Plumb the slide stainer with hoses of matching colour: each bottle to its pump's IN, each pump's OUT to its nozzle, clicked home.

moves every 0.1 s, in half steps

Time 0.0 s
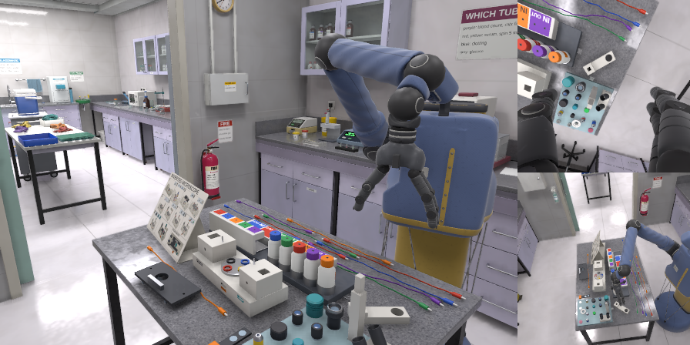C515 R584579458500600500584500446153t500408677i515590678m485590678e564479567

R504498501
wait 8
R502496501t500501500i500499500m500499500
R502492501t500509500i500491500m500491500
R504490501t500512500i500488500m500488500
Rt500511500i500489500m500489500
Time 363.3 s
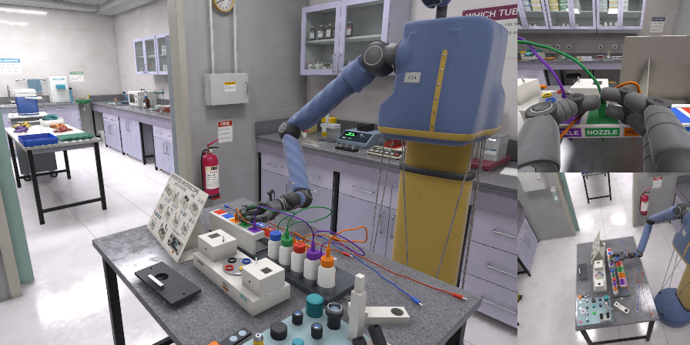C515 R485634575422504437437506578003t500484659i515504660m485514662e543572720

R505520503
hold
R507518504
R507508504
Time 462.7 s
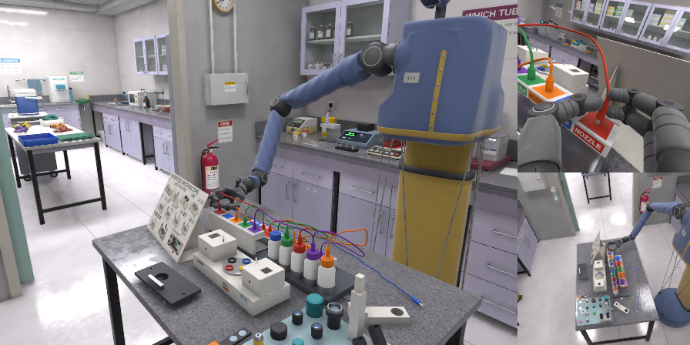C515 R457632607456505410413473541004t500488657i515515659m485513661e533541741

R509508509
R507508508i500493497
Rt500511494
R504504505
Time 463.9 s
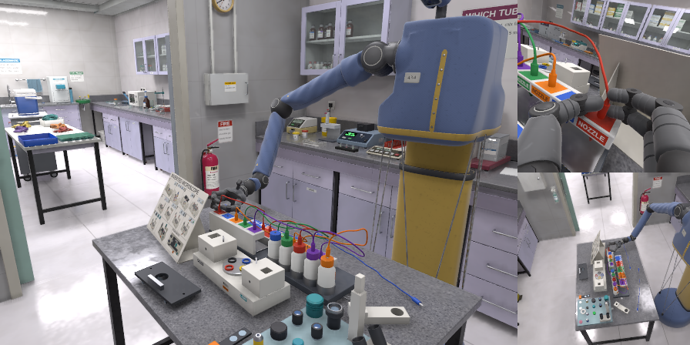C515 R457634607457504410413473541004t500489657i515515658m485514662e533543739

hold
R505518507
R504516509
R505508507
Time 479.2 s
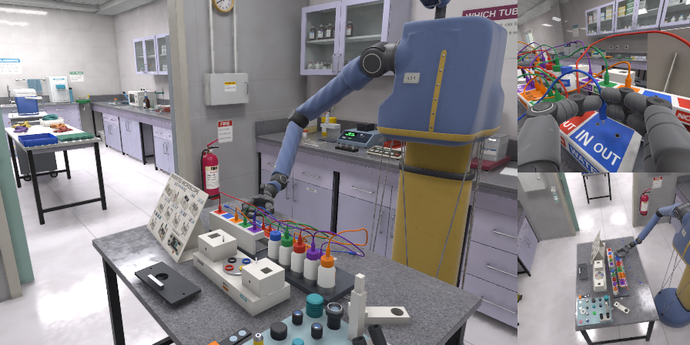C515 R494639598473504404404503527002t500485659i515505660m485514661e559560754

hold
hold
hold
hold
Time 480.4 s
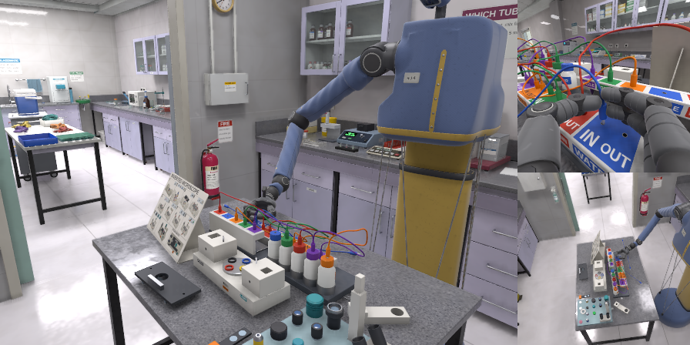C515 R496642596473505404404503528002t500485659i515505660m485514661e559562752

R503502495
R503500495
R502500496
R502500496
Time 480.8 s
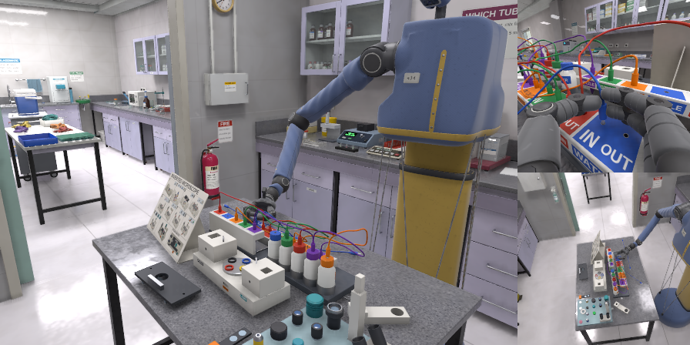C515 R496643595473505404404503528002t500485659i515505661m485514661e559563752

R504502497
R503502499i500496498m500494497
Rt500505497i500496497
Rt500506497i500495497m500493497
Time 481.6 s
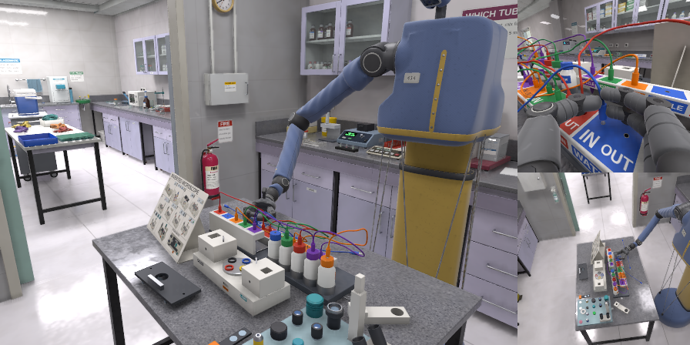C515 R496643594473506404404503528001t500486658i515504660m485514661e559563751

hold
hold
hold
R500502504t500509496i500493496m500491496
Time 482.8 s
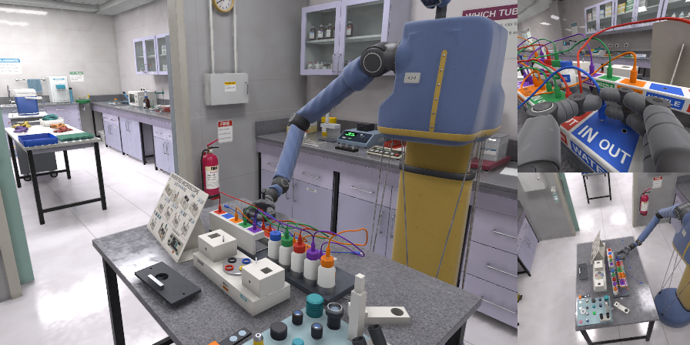C515 R496644596473505404404504528000t500486658i515503660m485513661e560564751

hold
hold
hold
hold
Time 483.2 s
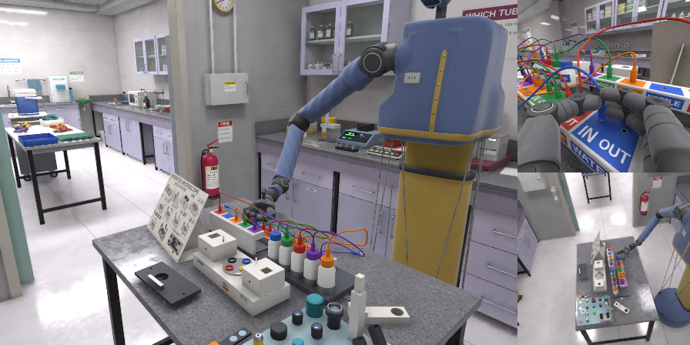C515 R496644596473505404404504528000t500486658i515503660m485513661e560564751

R502512505
R502518505
R503524504
R503528504
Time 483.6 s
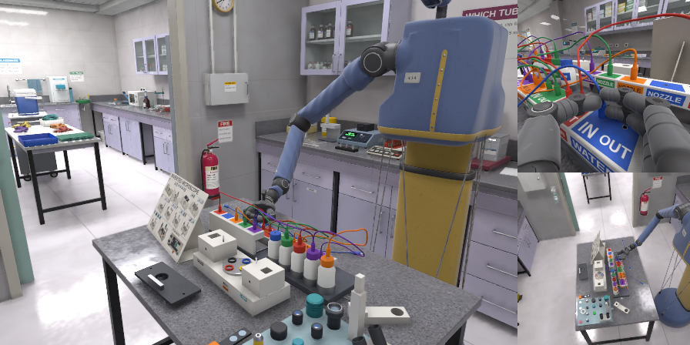C515 R496646596473505404404504528000t500486658i515503660m485513661e560565751

Rt500514492
hold
R501520507
R501518507
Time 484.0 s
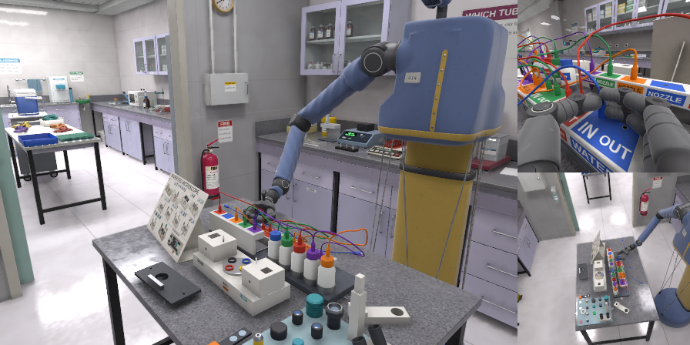C515 R496646596473505404404504528000t500486659i515503660m485513661e561565750

R502508505
R502498505
R502496505
Rm500487493
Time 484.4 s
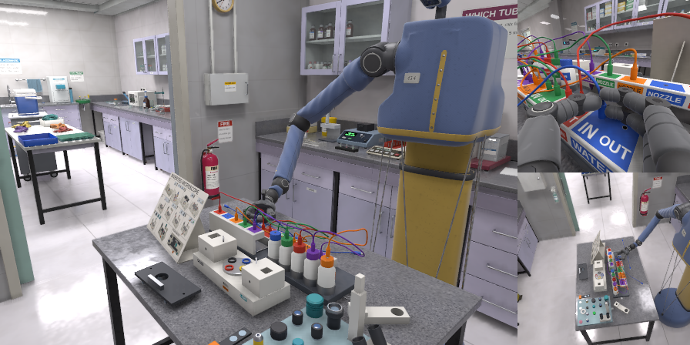C515 R496646596473506404404504528000t500486659i515503660m485513661e560564751

hold
hold
R502498501t500512492i500492494m500489493
R501498498t500506496i500501497m500495496
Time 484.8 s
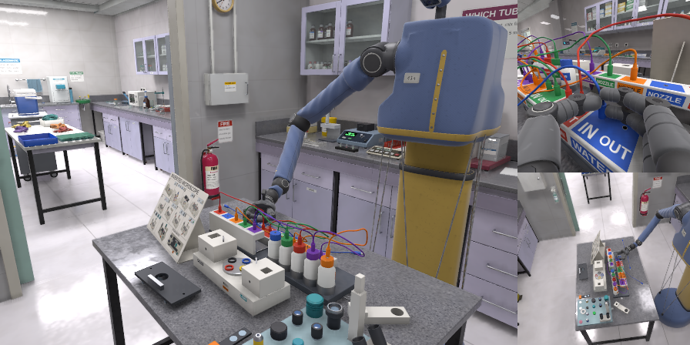C515 R496646596473505404404504528000t500486659i515503660m485513661e560564751

Rt500498499i500511499m500502498
R502496501t500495500i500514500m500505499
Rt500495500i500513501m500505499
R501496503t500496500i500507501
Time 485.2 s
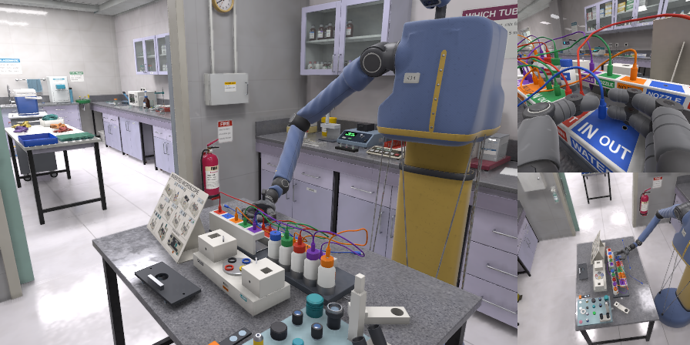C515 R496646596473506404404504528014t500481658i515517660m485517660e560564751

R502494505m500501500
R504492509t500500501
R508490515t500501500i500499500
R510486521500498500500t500497500i500504500m500504500
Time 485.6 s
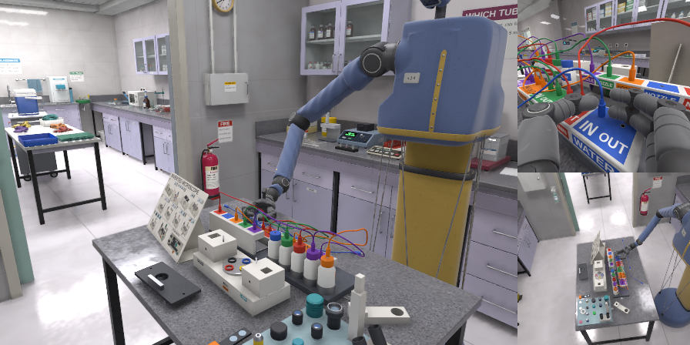C515 R496644598473506404404503528015t500481659i515518660m485518660e560563753

R511480528500488500500t500494500i500506500m500507500e482466513
R512474529497478501500e468454510
R512470529499468502500t500496500i500504500
R518468527500458500500
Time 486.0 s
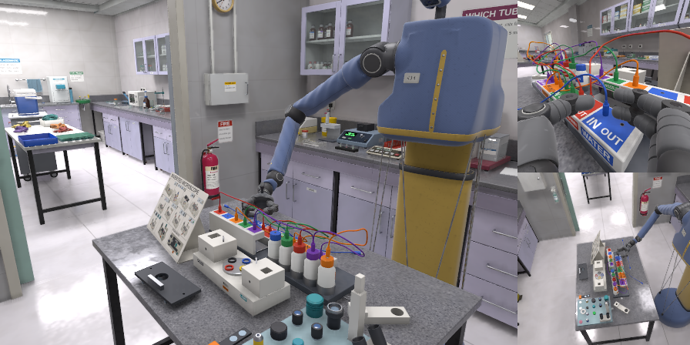C515 R499639605490505401401503510027t500475659i515524660m485524660e554553755

R519464523500454500500
R523464521500452500500
R525466517506452501500
R524464514512454504500
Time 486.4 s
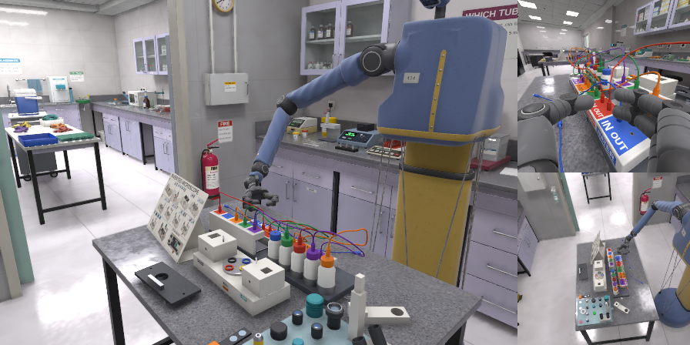C515 R505633609524508403403503476028t500474658i515524660m485525660e543540753

R525464513517454506500e441430474
R528466512519456507500e450440475
R527470509516462508500e460460473
R524476506514470507500e470476476
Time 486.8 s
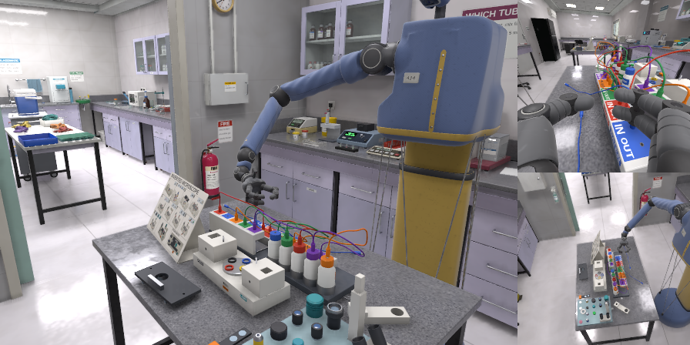C515 R510627612549520415413503451028t500474658i515524660m485525660e533527749

R521478502512472506500
R521480502512474508500
R521482499512474511500
R522484500512474511500
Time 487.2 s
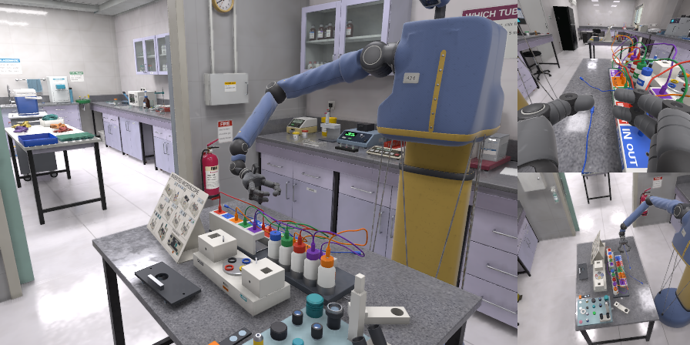C515 R514624612561530427423503437028t500474658i515524660m485525660e527522744

R523482498512472511500
R526482498512470511500
R527482496512470513500
R531482496512468515500
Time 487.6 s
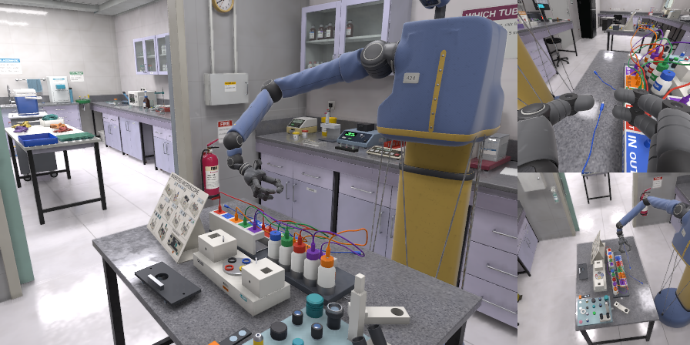C515 R519621613571541443436503423028t500474658i515524660m485525660e521520737

R536482496515462519500
R540482491515458523500
R542482488512456524500
R542484488511456526500
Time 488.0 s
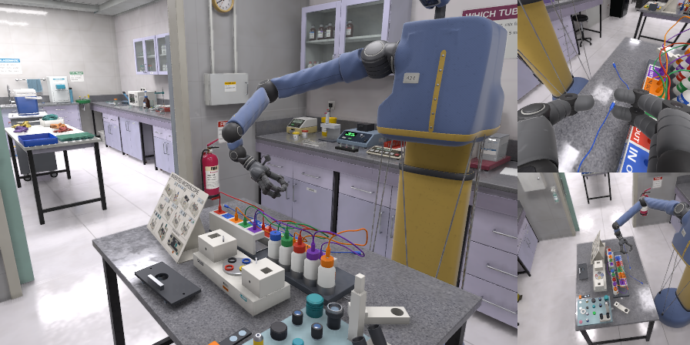C515 R527619612575558469460502408028t500474658i515524660m485525660e515519726

R543490486511456528500
R546492485508456529500
R548494482505454530500e473502430
R546496481504454531500e471490429
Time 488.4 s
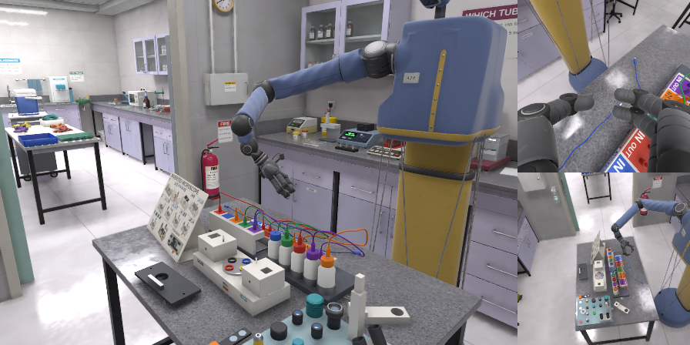C515 R536618609567574495491501400028t500474658i515524660m485525660e510520714

R545500478502456532500e469478428
R548504477500456531500e469470428
R548504477496454529500e470464426
R549508478494454530500e475468426
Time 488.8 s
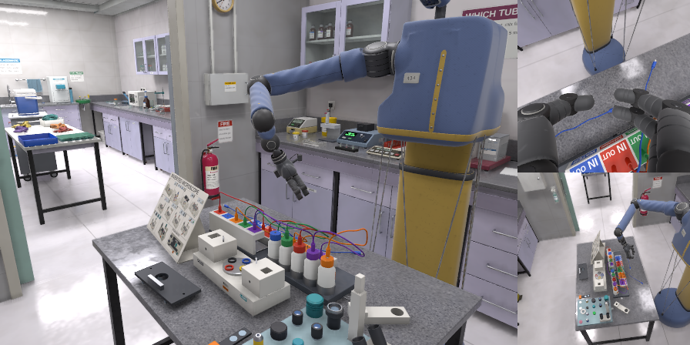C515 R545620605547588512524501403028t500474658i515524660m485525660e504514699

R550512476490454529500e477468426
R549514474488454528500e479466422
R548516473486454527500e479454418
R550520472483452525500e483452415
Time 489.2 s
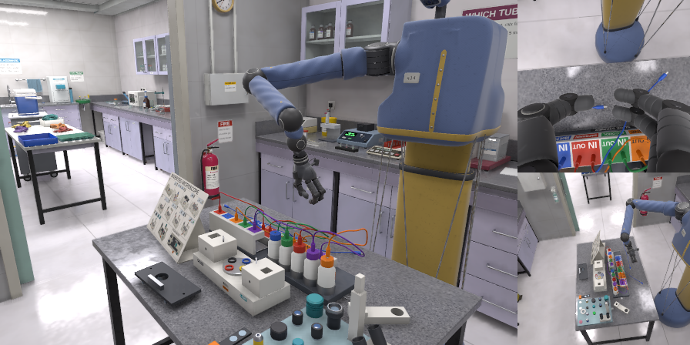C515 R554625600522596516556501417028t500474658i515524660m485525660e499506681

R549524474481450524500e492482428
R548526473478450520500e500510446
R549530471478448518500
R548532468480446512500
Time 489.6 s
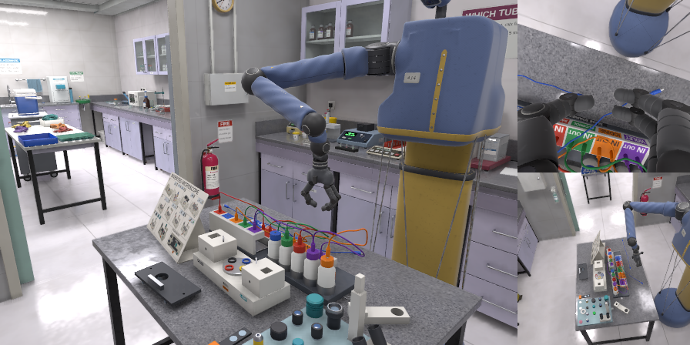C515 R564631593504600506583500445028t500474658i515524660m485525660e498505666

R548534464485442508500
R547538461489438503500
R546538458495436502500e511534443
R544538457498436499500e513526435
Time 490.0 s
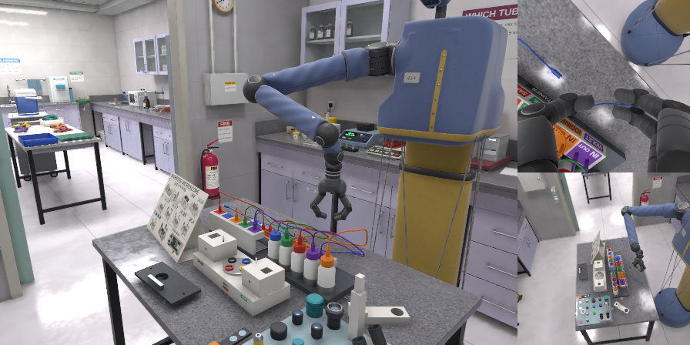C515 R573640584500600501599500489028t500474658i515524660m485525660e500514653

R541536458500434500500e512524437
R540534462498434499500e515524445
R539532464498434499500
R533528465498434499500
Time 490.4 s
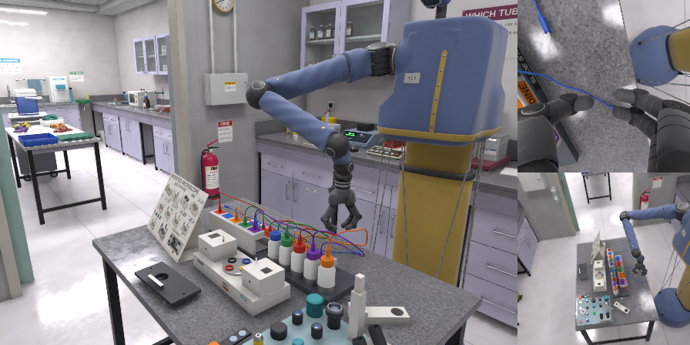C515 R581648576500600501592499538028t500474658i515524660m485525660e503519638

R531524466498434499500e518528464
R529520470500434500500e516526468
R528516472500434500500e514514464
R524512474498434499500e511502465
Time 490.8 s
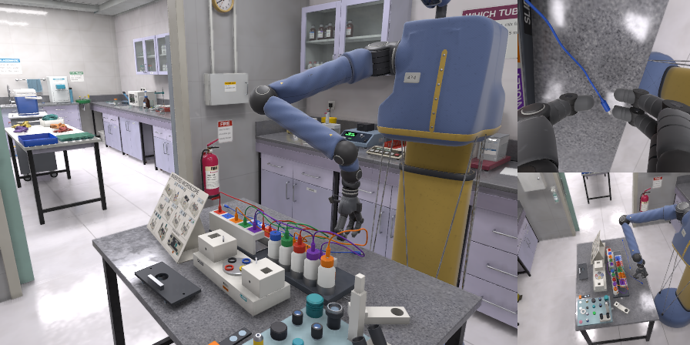C515 R586653569500600501563499578028t500474658i515524660m485525660e507523628

R520508479497436501500e507494468
R518506482497438501500e507496472
R514506487500444500500
R511506492500460500500
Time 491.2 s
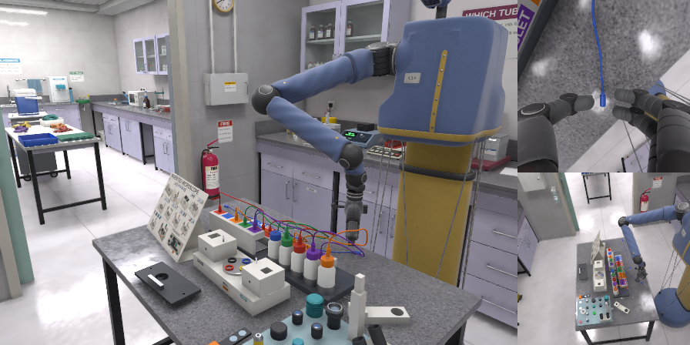C515 R589655565500600501523499597028t500474658i515524660m485525660e509523620

R506508496500482500500
R504508500
R503504499500500500500
R503500499
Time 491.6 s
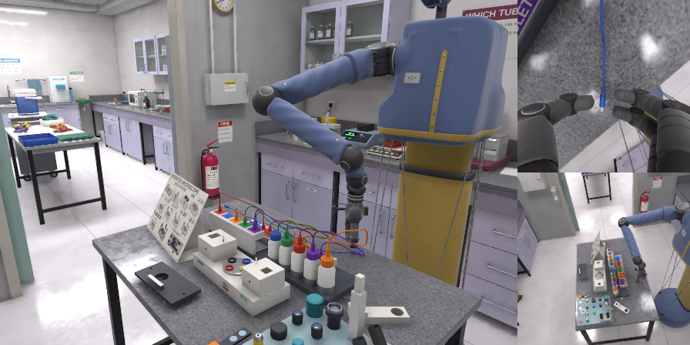C515 R590657565500600501519499598028t500474658i515524660m485525660e510523619

hold
hold
R504506500t500503500i500499500m500499500
R506518501t500507498i500496499m500496499
R506526501t500503500i500499500m500499500
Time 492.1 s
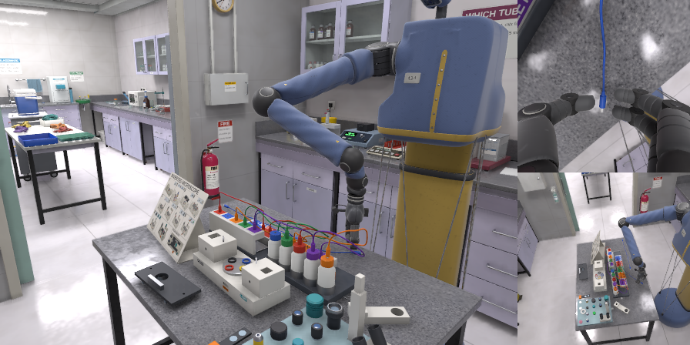C515 R590659565500600501519499598025t500477658i515524660m485524660e511525619

R506528501497502501500t500506497i500495498m500495498
R506530501t500499501i500499500m500499500
R504530500500500500500t500502499i500497499m500497499
R503524499t500497502i500501501m500501501
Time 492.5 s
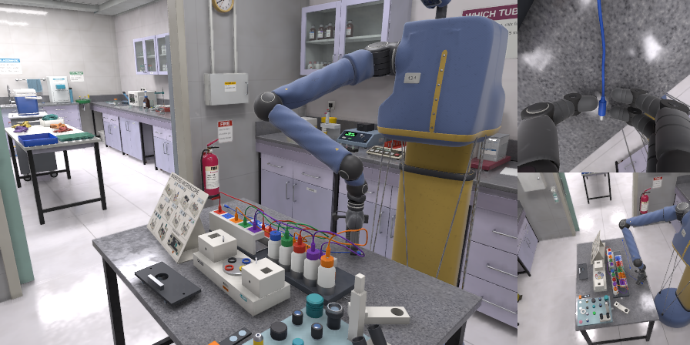C515 R591666565500600500520500598019t500480657i515521659m485521659e512530620

R504518500i500500501m500500501
R503508499
hold
hold
hold
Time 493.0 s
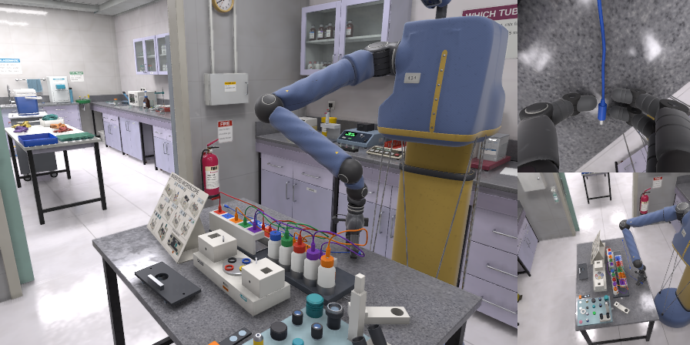C515 R591668565500600500520500598020t500478658i515521659m485521659e513531620

Rt500503501i500497501m500497501
Rt500504501i500496501m500496501
hold
Rt500504500i500495500m500495500
Rt500503500i500495500m500495500
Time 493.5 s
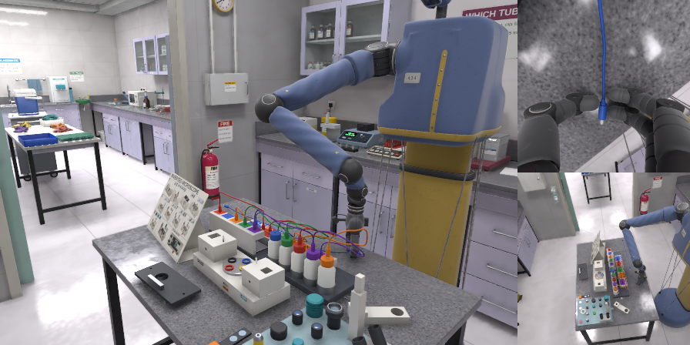C515 R591668565500600500520500598011t500483658i515516660m485516660e513531620

Rt500503500i500495500m500495500
Rt500500501i500496500m500499500
Rt500498500i500496500m500501500
R502502501i500496500
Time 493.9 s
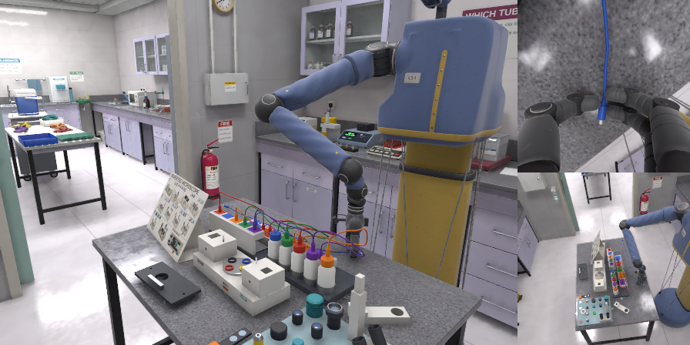C515 R591668565500600500520500598008t500483658i515512659m485515660e513531620

Ri500496500
Ri500496501
Ri500496501
Ri500496501
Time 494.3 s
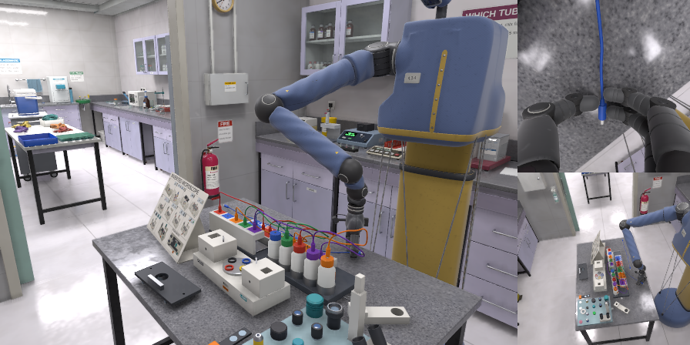C515 R591668565500600500520500598007t500482658i515508660m485515659e513531620

Ri500496501
Ri500496501
Rt500501500i500500501
Rt500504499i500499499m500498499
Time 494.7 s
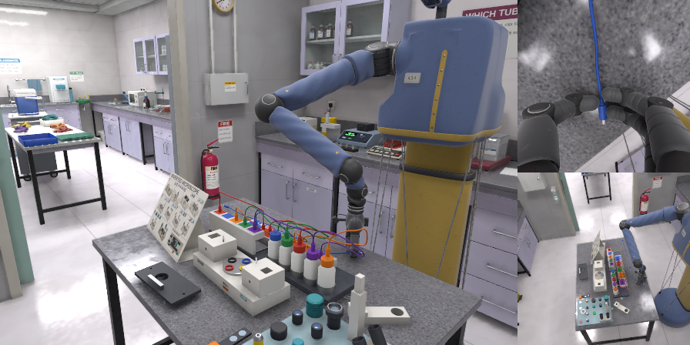C515 R591668565500600500520500598007t500482658i515506660m485515660e513531620

Rt500507498i500497498m500496499
Rt500508497i500495497m500494498
R502496501
R502492501
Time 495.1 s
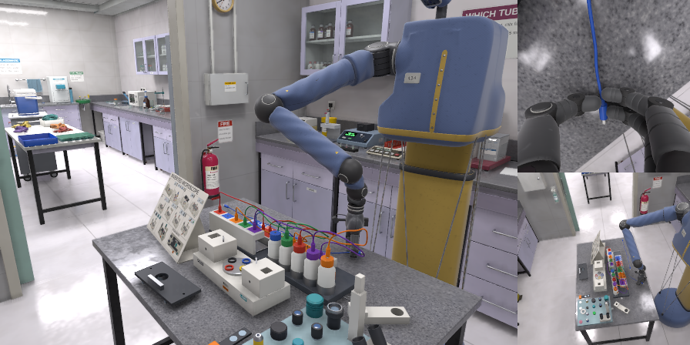C515 R591668565500600500520500598003t500485658i515506659m485515660e513531620

R503486499i500496498
R503478499t500503499i500497500m500496499
R503474499t500502499i500498500m500497499e493480501
R502476501t500503499e493480501
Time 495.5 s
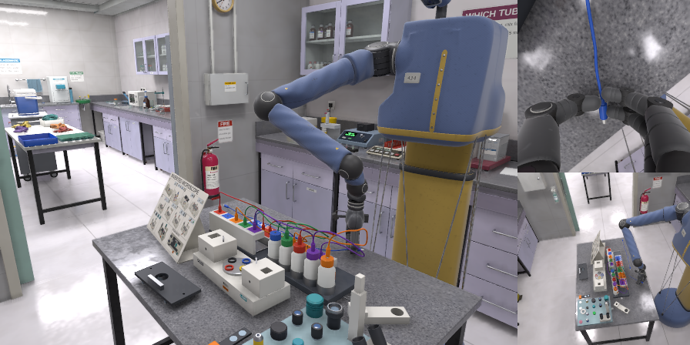C515 R591664565500600500520500598004t500484658i515506660m485515660e512529620

R502480501i500497499m500496499
R503486499
R503490499
hold
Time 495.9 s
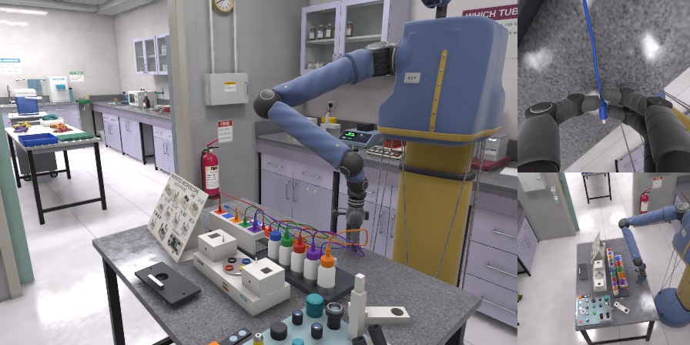C515 R591661565500600500520500598004t500484659i515505660m485515661e511527619

hold
hold
R502484501500504500500
R496468503500512500500
R487448507500528500500
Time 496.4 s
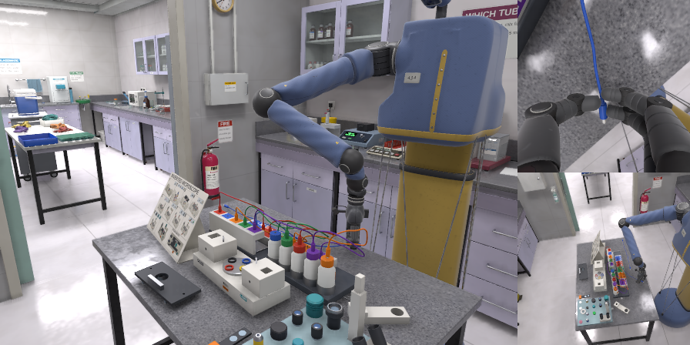C515 R590658565500600500524500597004t500484659i515505660m485515661e510525620

R480436512500542500500
R469428516500554500500t500504498i500497498m500496498e475454541
R461424518502562501500t500505498i500496498m500495498
R456422520502564501500t500506497i500496497m500494497
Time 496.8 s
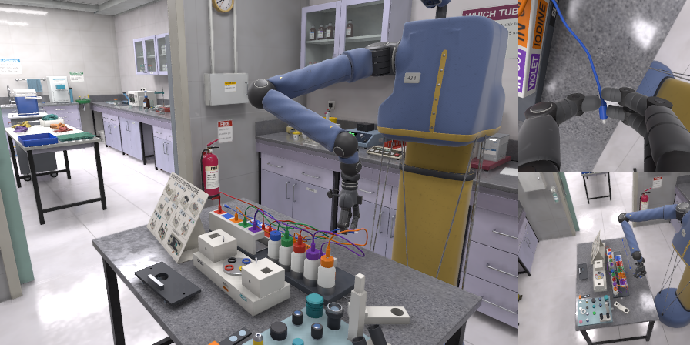C515 R583643569500600499559500581003t500484659i515505660m485514661e505516629

R452424523502564501500t500507497i500495497
R449424521505562503500i500494497m500493497
R450426519509560505500t500508496m500493496
R452430514516558508500e489444503
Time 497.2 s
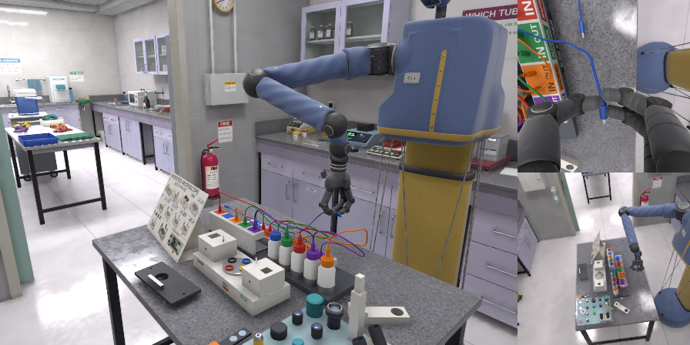C515 R572627573499600502589500546002t500485658i515505660m485514661e500505640

R454436510522556509500m500492496e497446480
R458440508526552506500e500448473
R462444508527548505500e501424462
R461446507529548504500e506396454
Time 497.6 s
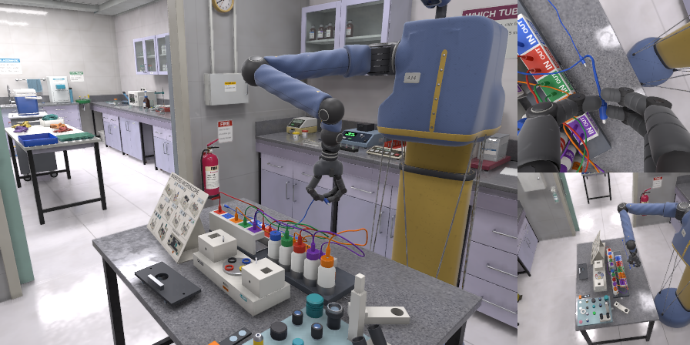C515 R562614576499598519600500507002t500485658i515504660m485514661e500491635

R460444504531550500500e511384452
R461446502530550498500e516384455
R463452502530550495500e519398463
R461448498529550492500m500493497e513422480
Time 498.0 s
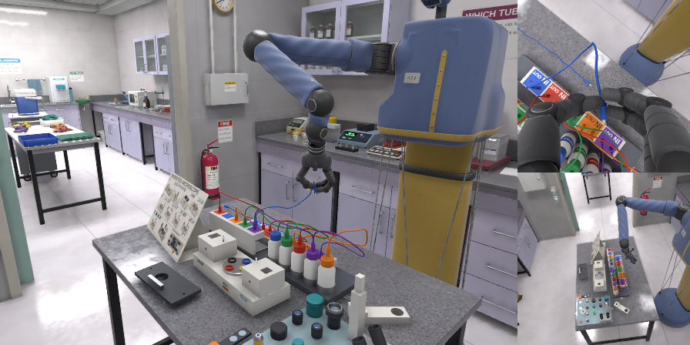C515 R554603578511592538595501470002t500485658i515504660m485514661e503467626

R464454500528548489500e512446486
R467458499527546487500e505472494
R468458497525546486500e499496506
R471460496522546484500m500492496e500494504
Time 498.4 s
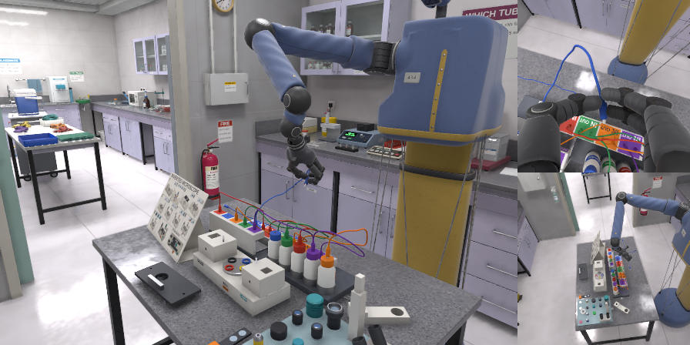C515 R547593578535581547579502438002t500485658i515504660m485514661e504460626

R472464497521546481500e501492503
R475466496519544480500m500493497e495504513
R478470495517544480500e494514517
R478470495515544479500m500492496e495510515
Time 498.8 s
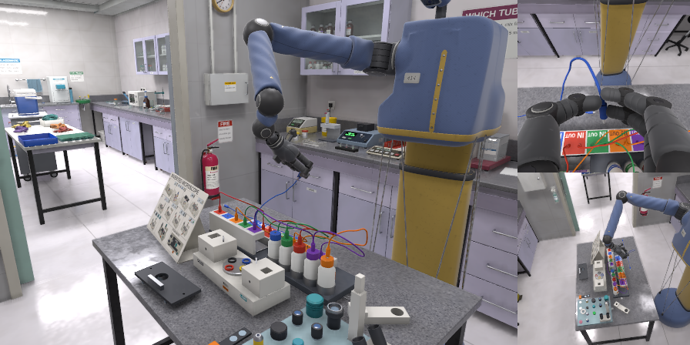C515 R541586576561568540553502416002t500485658i515504660m485514661e503459631

R479472496514542478500e490516529
R482476495512542477500e484536541
R485478495507544477500e483548561
R486478493506544476500e479554577
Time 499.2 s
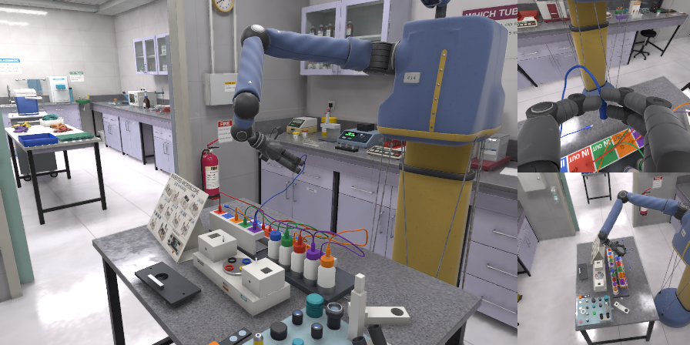C515 R536580574582553522524503403002t500485658i515504660m485514661e499465642

R489480495506544476500e482576592
R488480492503544477500e485586609
R490486493500542478500
R492486494497542479500
